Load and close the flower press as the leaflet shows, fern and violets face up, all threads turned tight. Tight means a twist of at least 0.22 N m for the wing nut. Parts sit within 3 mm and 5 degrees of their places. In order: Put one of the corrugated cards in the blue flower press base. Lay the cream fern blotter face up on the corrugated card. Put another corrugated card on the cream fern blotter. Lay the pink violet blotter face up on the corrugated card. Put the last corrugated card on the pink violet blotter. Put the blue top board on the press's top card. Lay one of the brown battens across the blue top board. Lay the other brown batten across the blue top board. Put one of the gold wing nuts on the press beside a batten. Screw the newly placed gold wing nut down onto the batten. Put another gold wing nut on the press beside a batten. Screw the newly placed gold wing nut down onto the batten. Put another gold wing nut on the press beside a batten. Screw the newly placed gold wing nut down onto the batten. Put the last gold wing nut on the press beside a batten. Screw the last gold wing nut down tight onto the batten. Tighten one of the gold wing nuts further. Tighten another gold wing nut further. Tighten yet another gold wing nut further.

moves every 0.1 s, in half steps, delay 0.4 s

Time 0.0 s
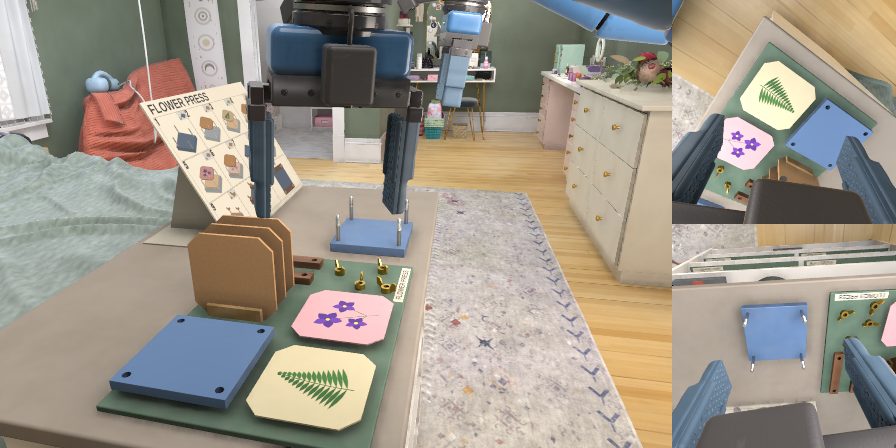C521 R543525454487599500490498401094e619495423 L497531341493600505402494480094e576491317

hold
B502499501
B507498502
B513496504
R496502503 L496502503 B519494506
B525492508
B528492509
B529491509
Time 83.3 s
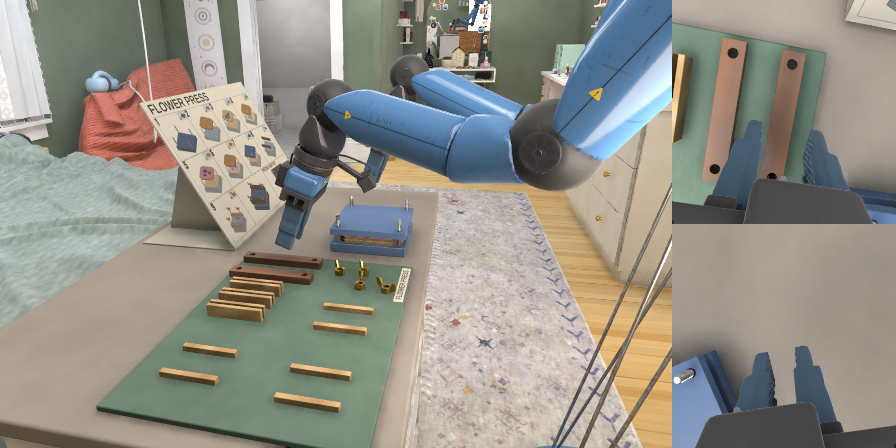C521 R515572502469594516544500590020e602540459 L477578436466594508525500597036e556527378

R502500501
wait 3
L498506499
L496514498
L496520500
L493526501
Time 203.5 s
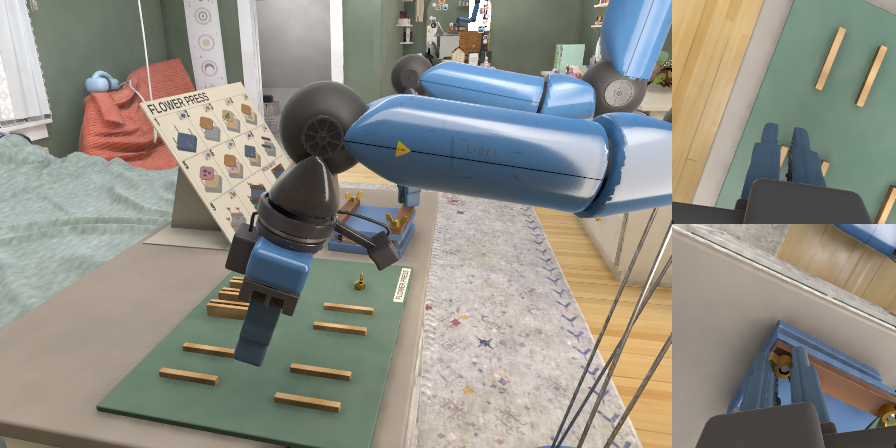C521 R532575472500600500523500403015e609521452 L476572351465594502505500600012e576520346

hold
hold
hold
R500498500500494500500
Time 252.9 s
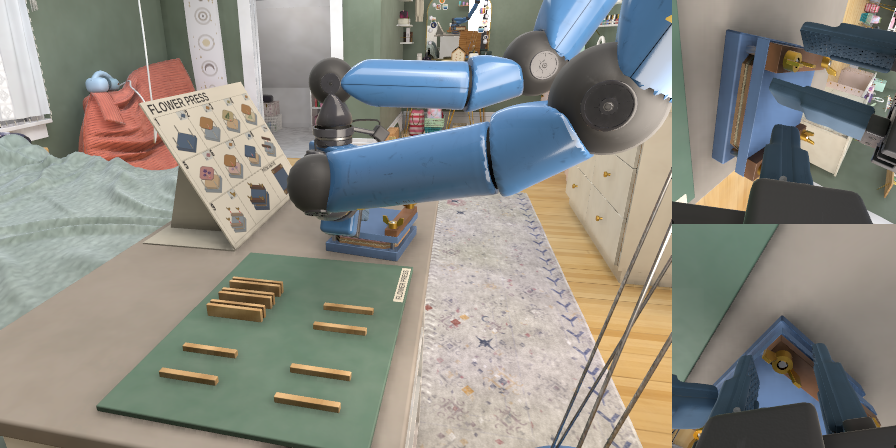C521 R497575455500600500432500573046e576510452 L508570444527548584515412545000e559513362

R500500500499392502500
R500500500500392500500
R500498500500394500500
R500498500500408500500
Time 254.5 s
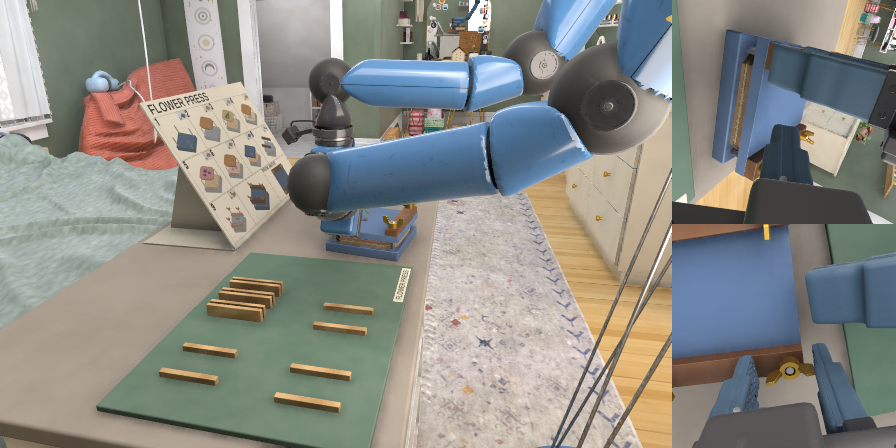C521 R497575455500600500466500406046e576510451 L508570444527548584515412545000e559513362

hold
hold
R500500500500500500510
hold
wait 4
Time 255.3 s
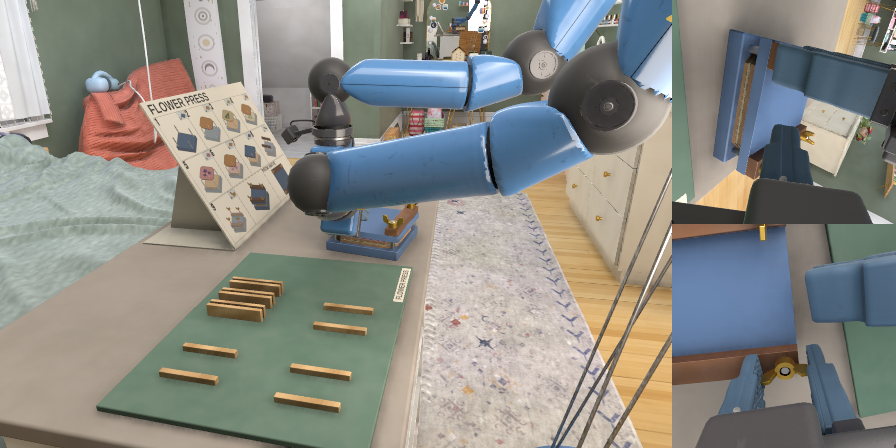C521 R497575455501600500466500406037e576510451 L508570444527548584515412545000e559513362

R500500500499516502500
R500500500500544500500
R502500501500570500500
R500498500500590500500
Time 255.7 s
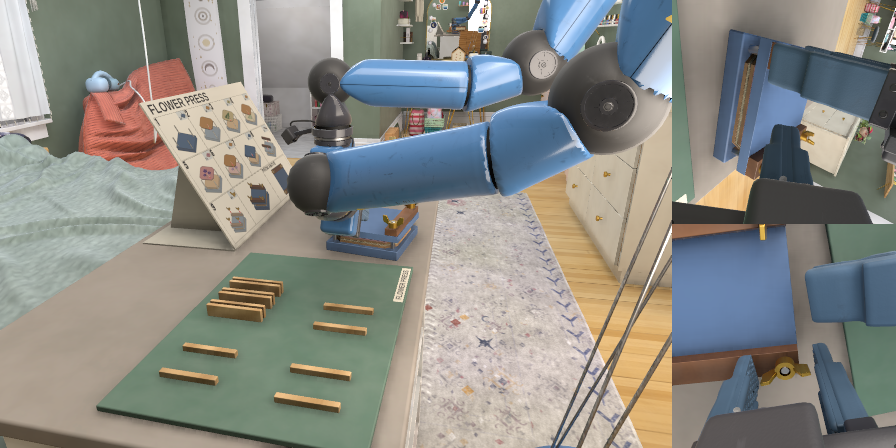C521 R497575456501600500466500406047e576510451 L508570444527548584515412545000e559513362

R500498500500602500500
R500500500500606500500
R500500500500606500500
R500500500501606498500
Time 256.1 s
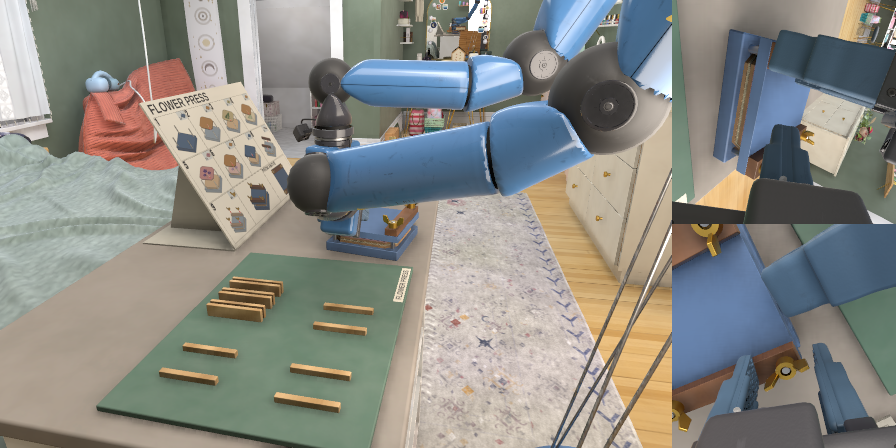C521 R497575456500600500425500434047e576510452 L508570444527548584515412545000e559513362

R500500500501598498500
R500500500500584500500
R500498500500566500500
R500498500500546500500
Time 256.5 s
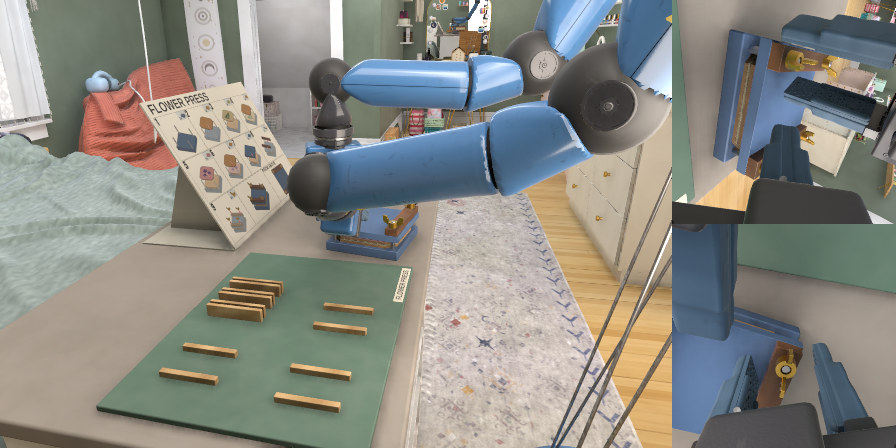C521 R497575456500600500401500510047e576510452 L508570444527548584515412545000e559513362

R500500500500526500500
R500500500500510500500
hold
hold
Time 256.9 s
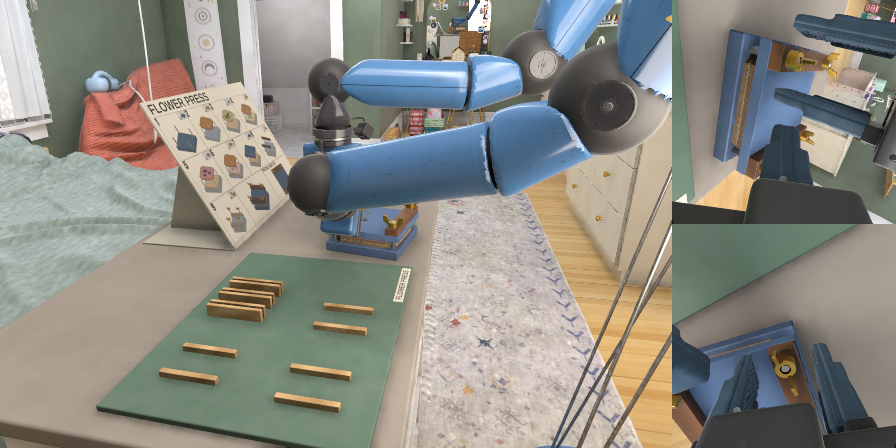C521 R497575456500600500419500558047e576510452 L508570444527548584515412545000e559513362

R500500500500500500464
hold
hold
R500498500
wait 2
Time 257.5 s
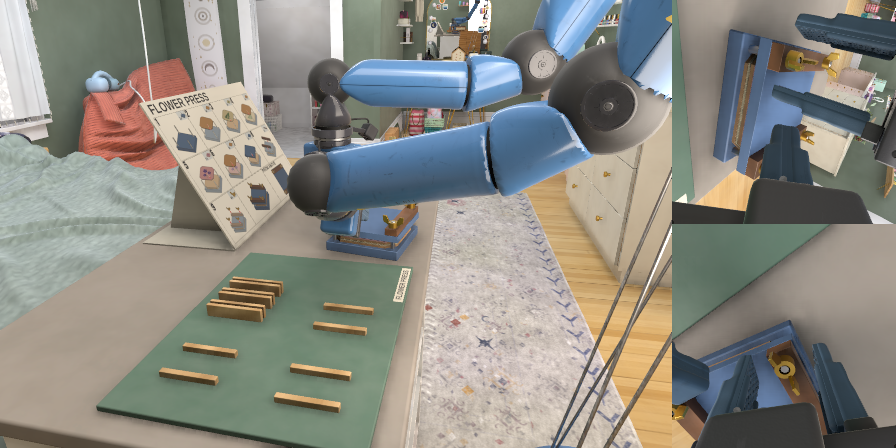C521 R496575456500600500421500562047e576510452 L508570444527548584515412545000e559513362

hold
hold
hold
hold
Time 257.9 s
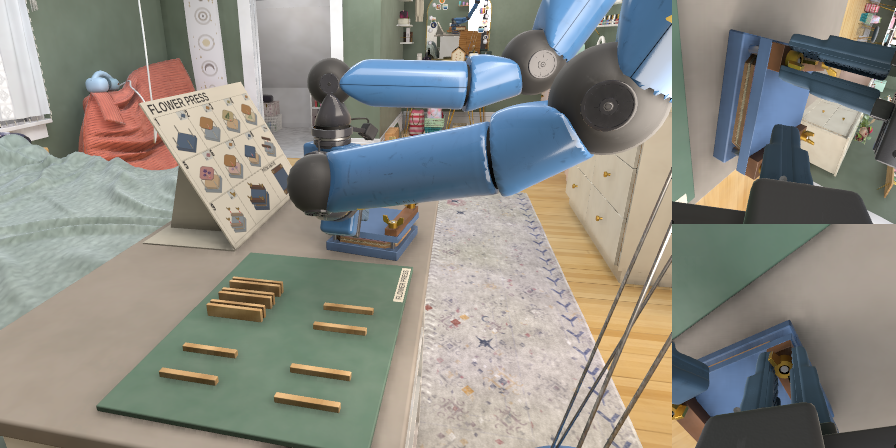C521 R496575456500600500421500562015e576510452 L508570444527548584515412545000e559513362

R500500500500528500500
R500500500500558500500
R500500500500580500500
R500500500500594500500
R500500500500600500500
R500500500502602501500
R500500500502604501500
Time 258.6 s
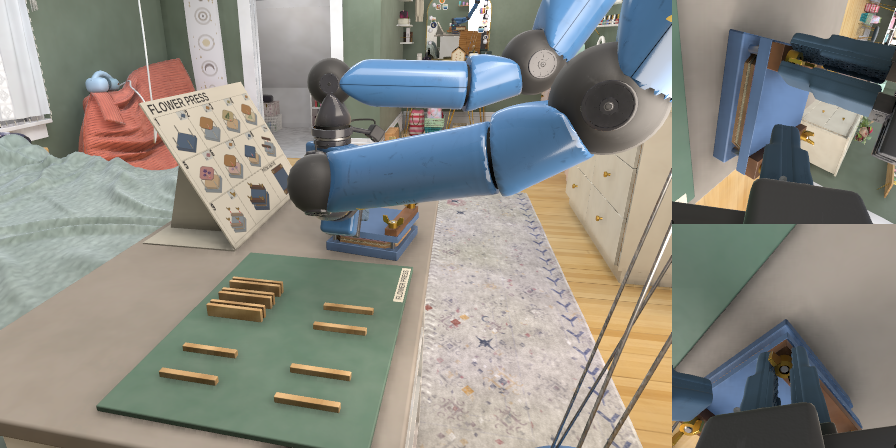C521 R496575456500600500451500587015e576510452 L508570444527548584515412545000e559513362

R500500500500604500500
R500500500500602500500
R500500500500602500500
R500500500500604500500
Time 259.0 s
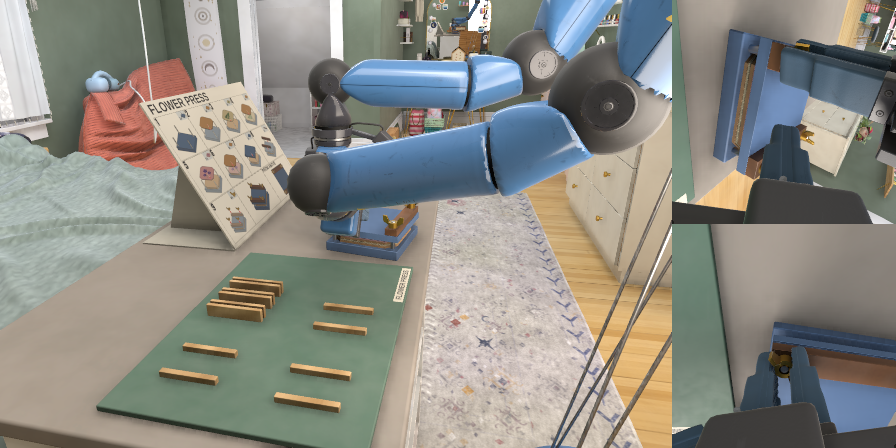C521 R496575456500600500526500596015e576510451 L508570444527548584515412545000e559513362

R500500500500602500500
R500500500500602500500
R500500500500602500500
R500500500500602500500
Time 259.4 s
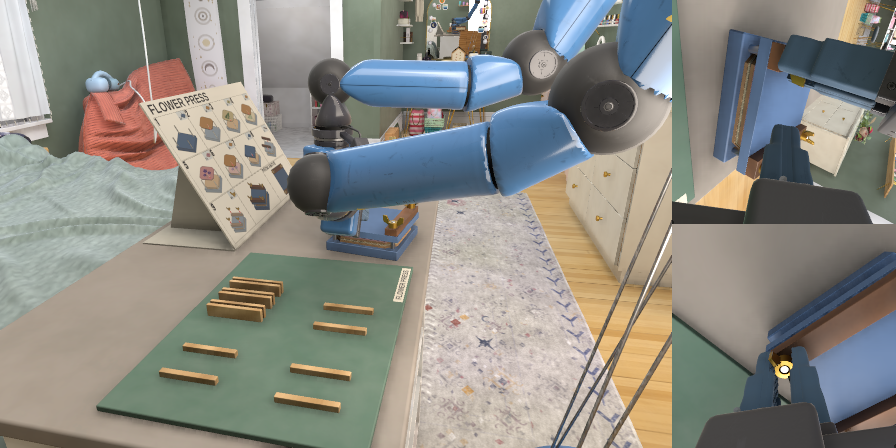C521 R496575456500600500587500549015e576510451 L508570444527548584515412545000e559513362

R500500500500604500500
R502500501500604500500
R502500501500600500500
R502500501500588500500
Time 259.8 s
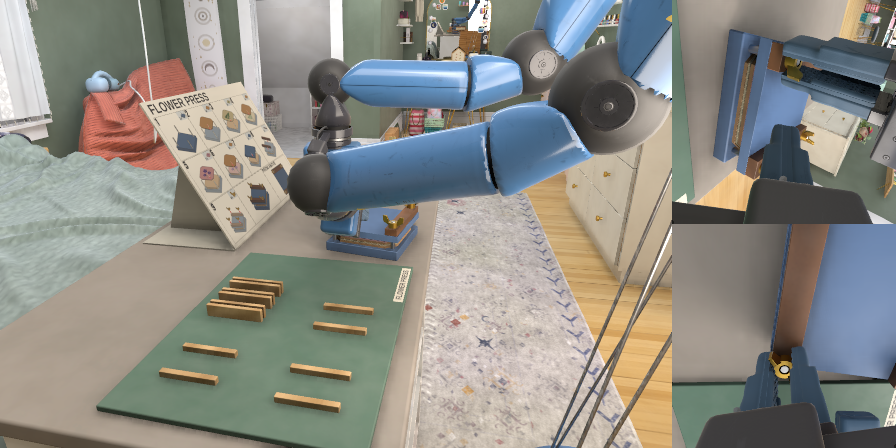C521 R496575456500600500596500473015e576510451 L508570444527548584515412545000e559513362

R502500501500572500500
R502500501500554500500
R502500501500536500531
R502500501500518500500
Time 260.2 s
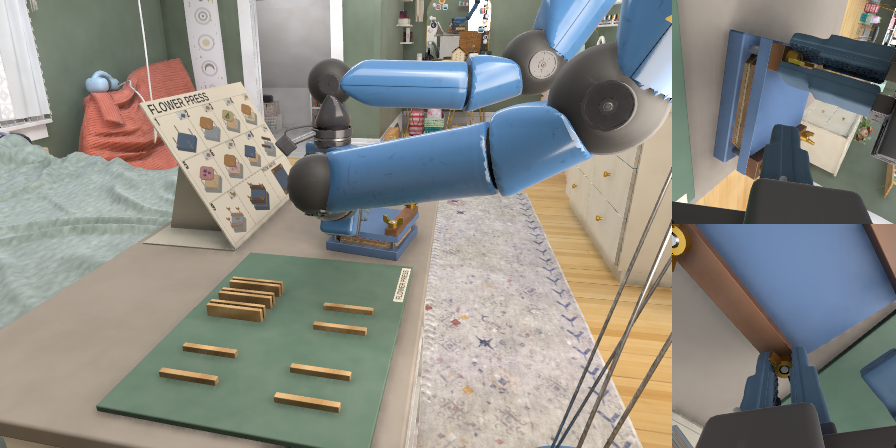C521 R496575456500600500552500415015e576510452 L508570444527548584515412545000e559513362

hold
hold
hold
hold
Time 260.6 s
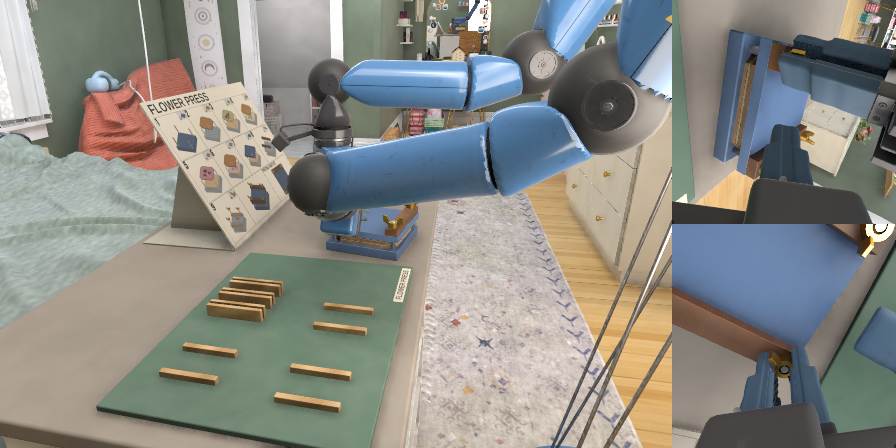C521 R496575456500600500525500403018e576510452 L508570444527548584515412545000e559513362

R498498499500494500500
R498498499500470500500
R501500498500444500500
R501500498500418500500
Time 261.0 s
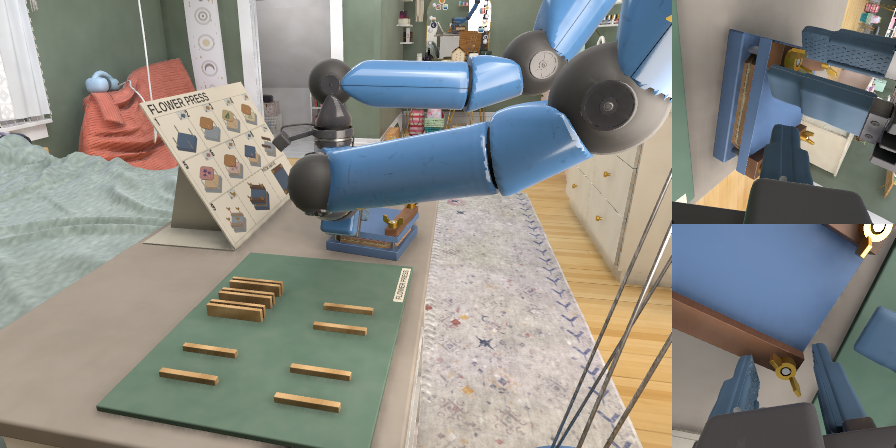C521 R497575456500600500525500403046e576510452 L508570444527548584515412545000e559513362

R500500500500400500500
R500498500500394500500
R500498500500392500500
R500500500500392500500
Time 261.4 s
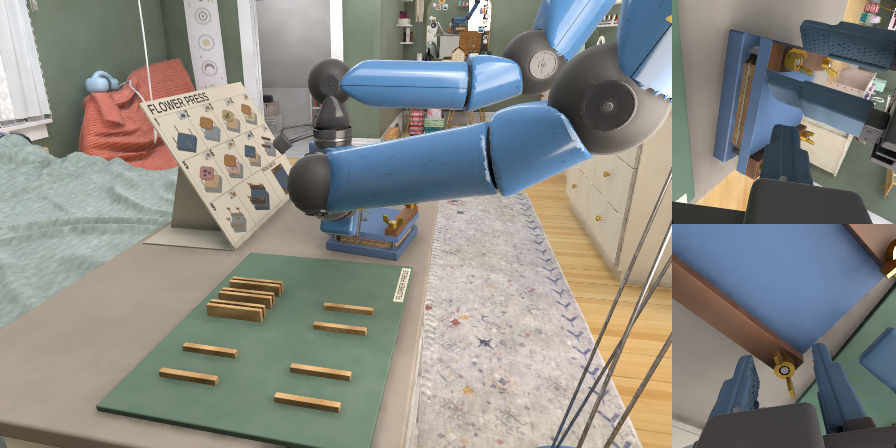C521 R496575456500600500561500421046e576510451 L508570444527548584515412545000e559513362

R502500501500392500500
R502500501500390500500
R500500500500392500500
R500500500500392500500
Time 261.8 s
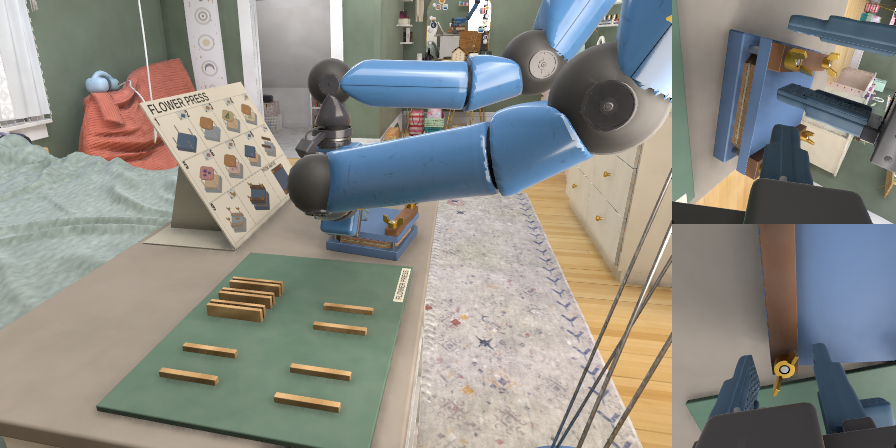C521 R496575456500600500600500491046e576510451 L508570444527548584515412545000e559513362

R500498500500392500500
R500498500500392500500
R500500500500392500500
R500500500500392500500
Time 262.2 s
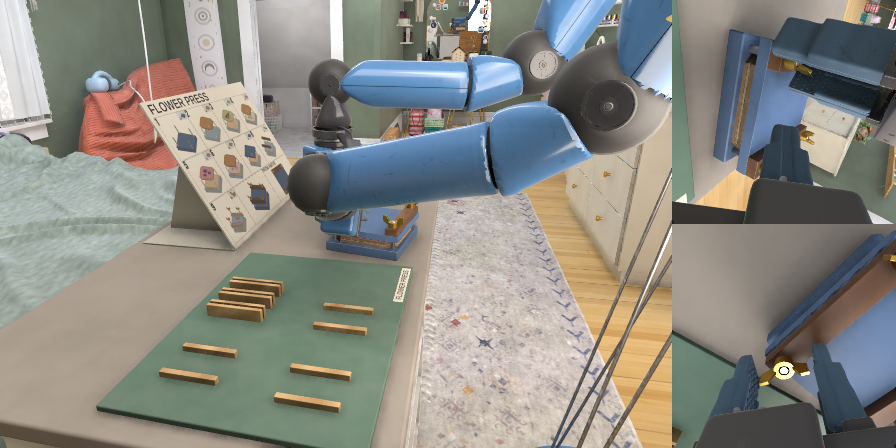C521 R496575456500600500573500569046e576510452 L508570444527548584515412545000e559513362

R500498500500392500500
R500498500500392500500
R500500500500392500500
R500500500500392500500
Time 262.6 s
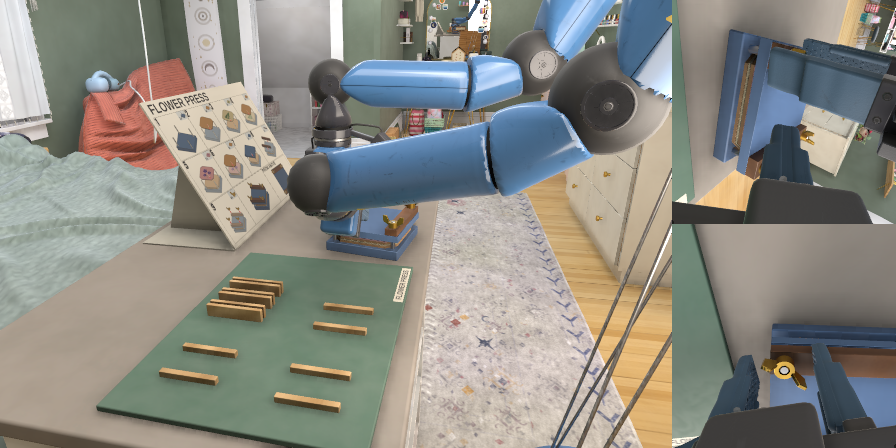C521 R496575456500600500498500600046e576510452 L508570444527548584515412545000e559513362

R500500500500392500500
R503500499500392500500
R503498499502392501500
R500498500502392501500
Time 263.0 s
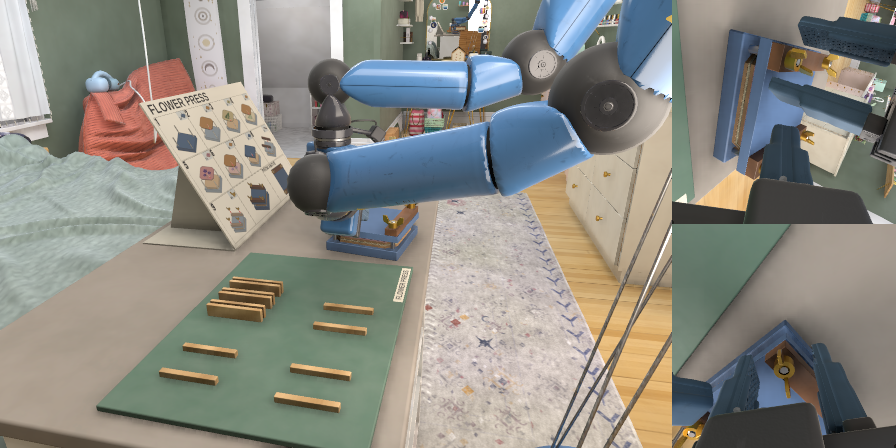C521 R496575456500600500425500566046e576510452 L508570444527548584515412545000e559513362

R500500500500390500500
R500500500500392500500
R500500500500394500500
R500500500500408500500
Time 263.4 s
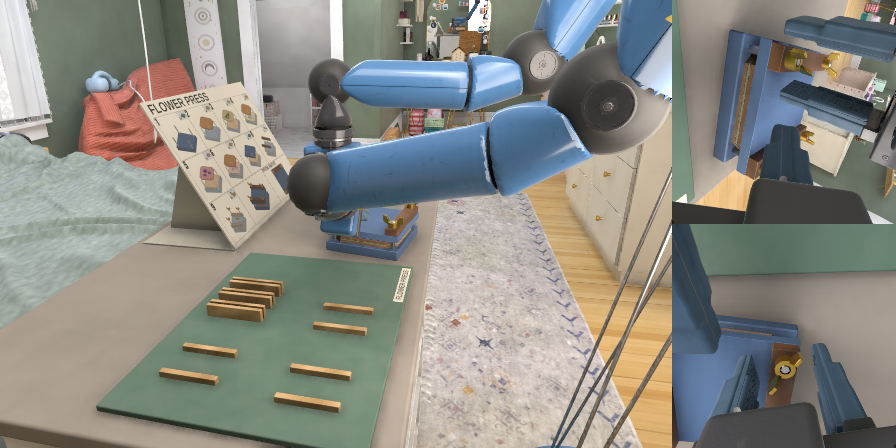C521 R496575456500600500401500489046e576510451 L508570444527548584515412545000e559513362

R500498500500424500500
R500498500500444500500
R500500500500464500500
R500500500500482500500
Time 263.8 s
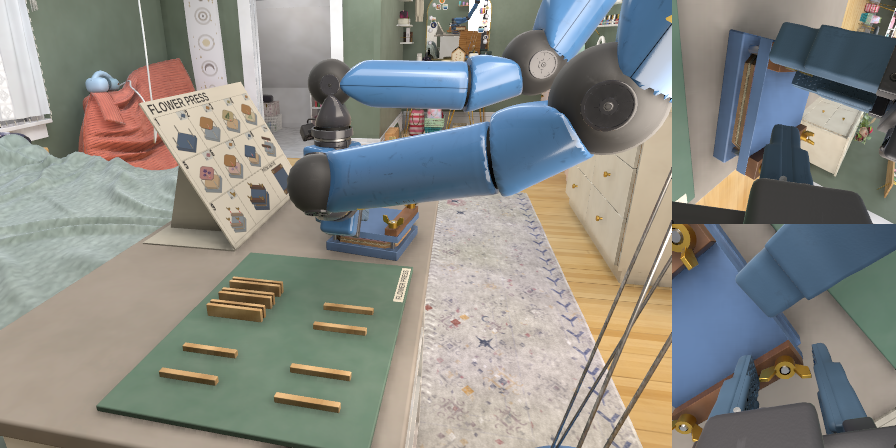C521 R496575456500600500438500422046e576510452 L508570444527548584515412545000e559513362

hold
hold
R501500498500500500466
hold
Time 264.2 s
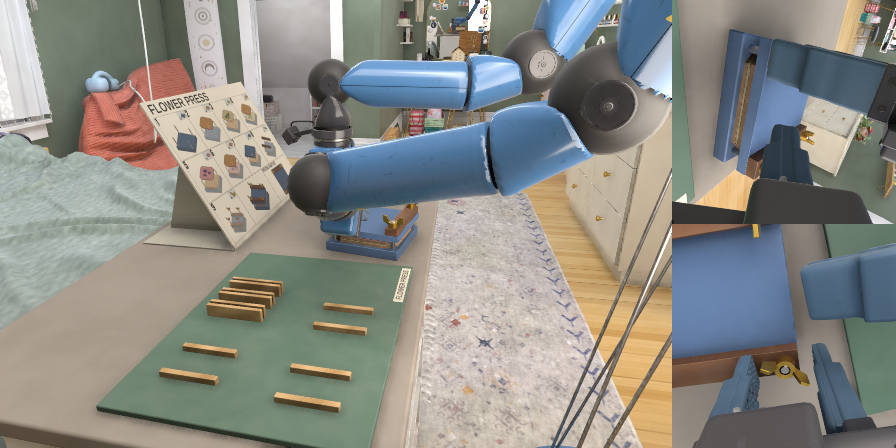C521 R496575456500600500465500406046e576510452 L508570444527548584515412545000e559513362

hold
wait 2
R502500501
hold
hold
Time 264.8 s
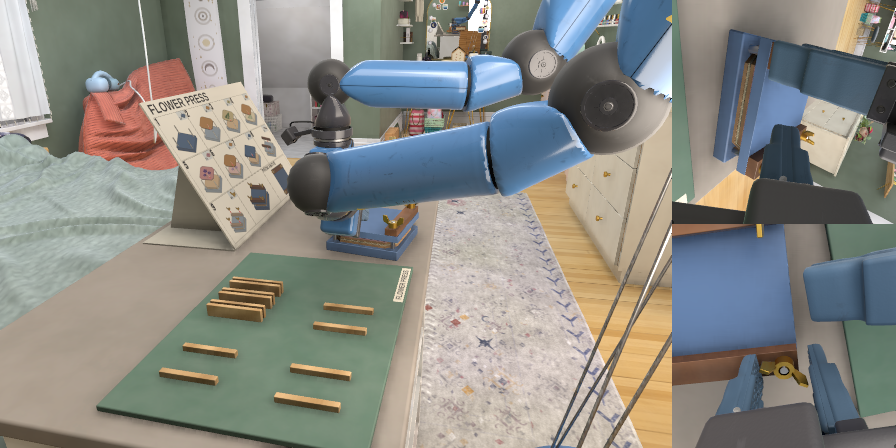C521 R496575456500600500465500406028e576510451 L508570444527548584515412545000e559513362

R502500501500504500500
R502500501500528500500
R502500501500556500500
R502500501500578500500
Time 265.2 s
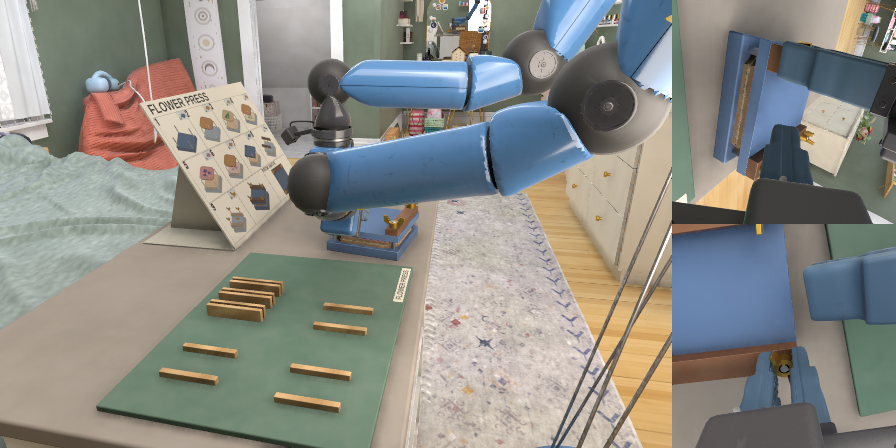C521 R496575456500600500465500406015e576510451 L508570444527548584515412545000e559513362

R502500501500594500500
R500500500500602500500
R500500500500602500500
R500500500500602500500
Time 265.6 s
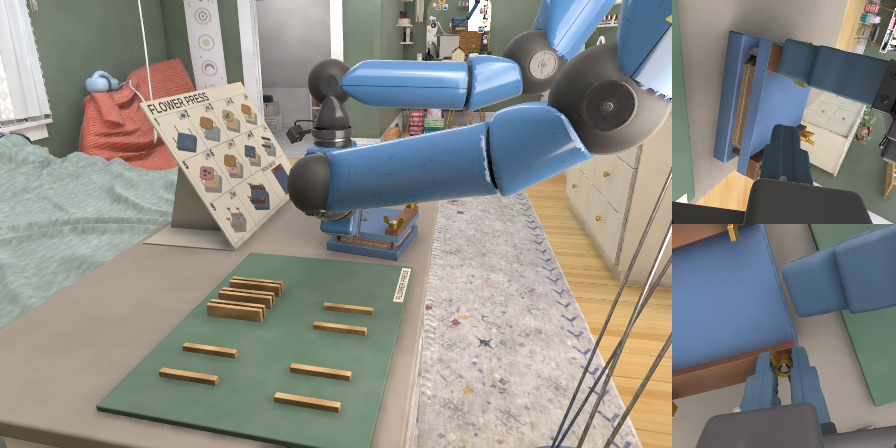C521 R496575456500600500439500421015e576510451 L508570444527548584515412545000e559513362

R500500500500602500500
R500500500500604500500
R498500499500604500500
R498500499500602500500
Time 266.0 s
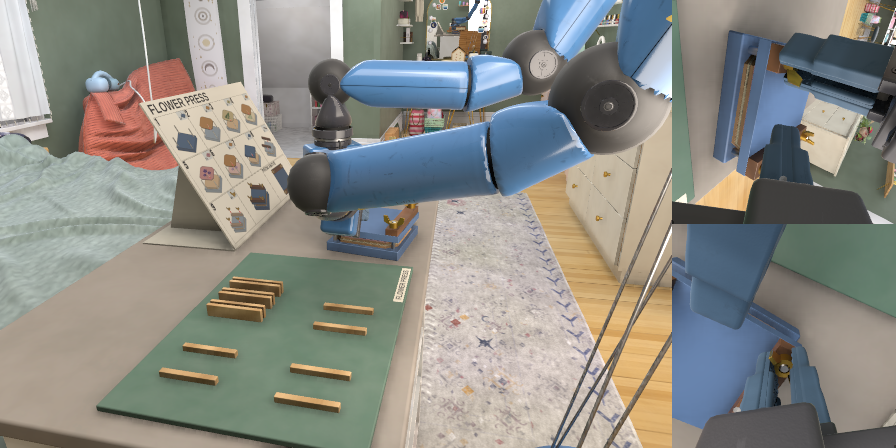C521 R497575456500600500401500486015e576510452 L508570444527548584515412545000e559513362

R498500499500602500500
R498500499500602500500
R497500501500602500500
R497500501500602500500
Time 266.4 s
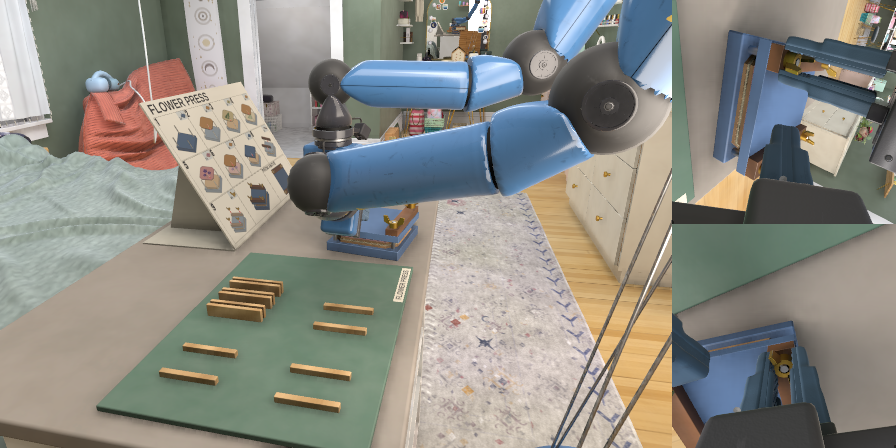C521 R497575456500600500420500561015e576510452 L508569444527548584515412545000e559513362

R497500501502604501500
R499500502502604501500
R500500500499602502500
R500500500500602500500
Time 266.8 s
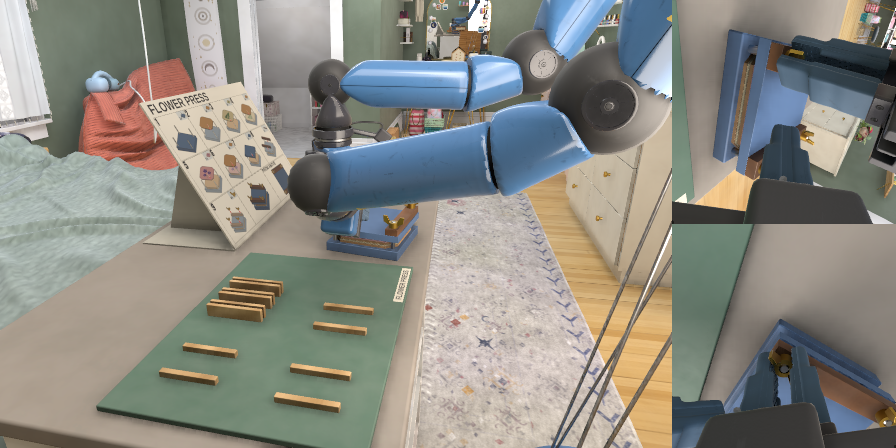C521 R497575456501600500487500599015e576510452 L508570444527548584515412545000e559513362

R500500500500600500500
R500500500500588500500
R502500501500574500500
R501500503500554500500
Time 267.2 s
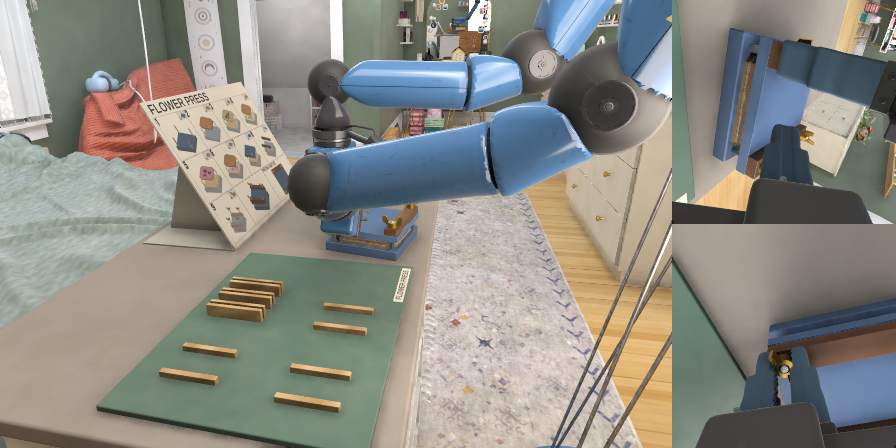C521 R496575456500600500561500579015e576510452 L508570444527548584515412545000e559513362

R502500501500534500531
R502500501500518500500
hold
hold
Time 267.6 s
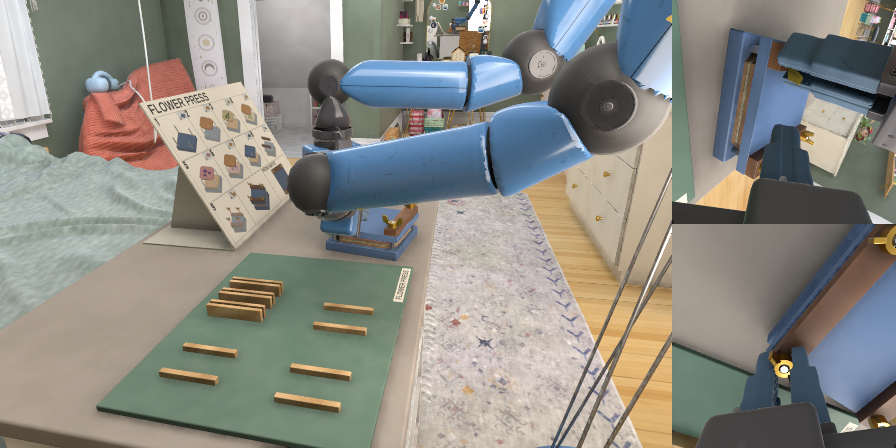C521 R496575455500600499596500528015e576510452 L508570444527548584515412545000e559513362

hold
hold
R500498500500496500500
R500498500500472500500
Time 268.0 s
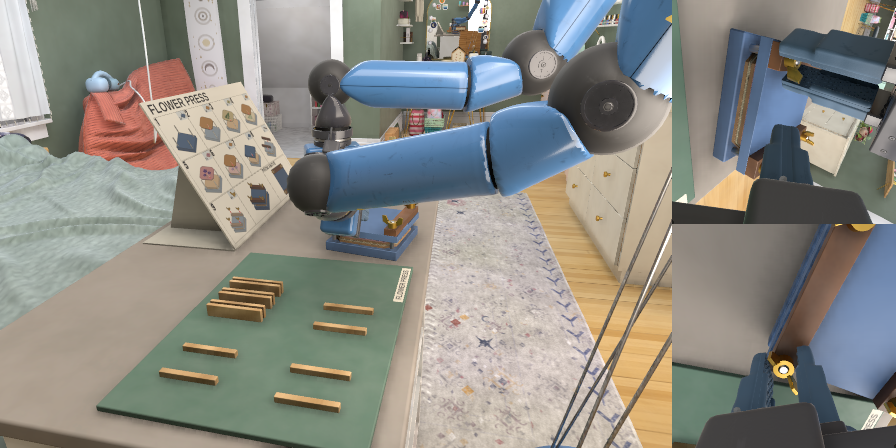C521 R497575456500600499599500516037e576510452 L508570444527548584515412545000e559513362

R500500500502446501500
R500500500502424501500
R500498500500408500500
R500498500500402500500
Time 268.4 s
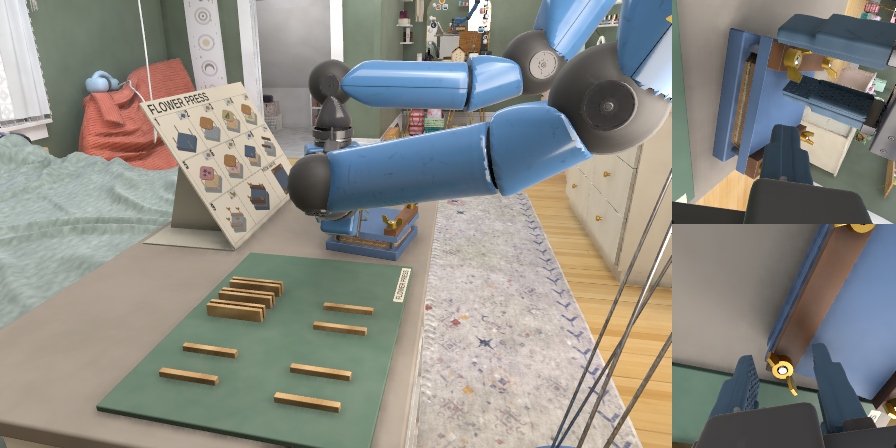C521 R497575456500600499598500521046e576510452 L508570444527548584515412545000e559513362

R500500500500400500500
R500500500500400500500
R500500500500402500500
R500500500500402500500
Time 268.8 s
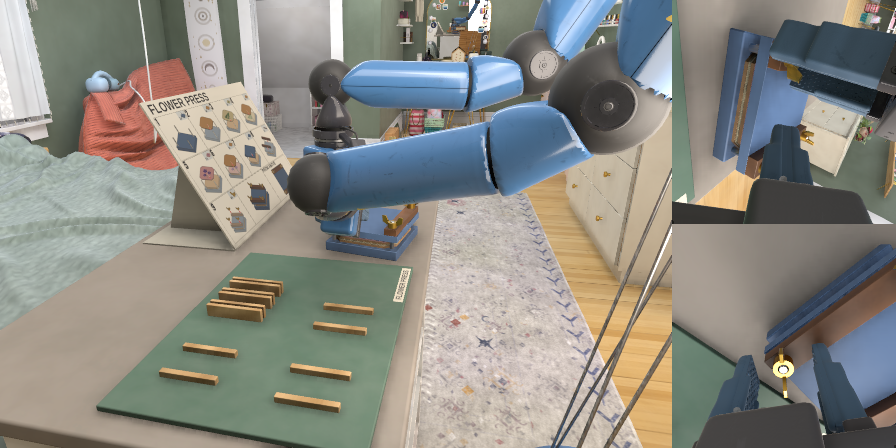C521 R496575456500600500568500574046e576510452 L508570444527548584515412545000e559513362

R501500498500400500500
R500500500500400500500
R500498500500402500500
R500500500500414500500
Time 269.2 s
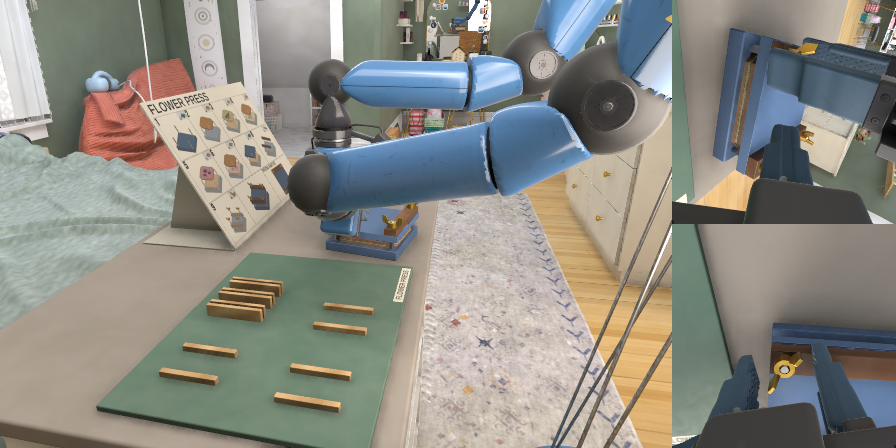C521 R496575456500600500498500600046e576510452 L508570444527548584515412545000e559513362

R500500500500430500500
R500500500500450500500
R500498500502466501500
R500498500502482501500
